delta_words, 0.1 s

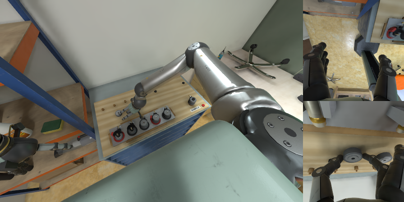R -137 664 393, -31 90 30, -79 -7 -61, 46, tips 0 -34 145, 23 97 133, 0 29 147, -23 98 133. L -408 446 56, 0 100 0, 90 0 43, 126, tips 0 76 145, 23 -74 147, 0 -74 147, -23 -74 147. Base. Camera 1550, 0 81 58, 100 0 0

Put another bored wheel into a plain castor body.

R right 1 up 24 near 9 tipaway 0 close 15t500504499i500494505m500494499r500494504 L right 0 tipaway 0 B500500500
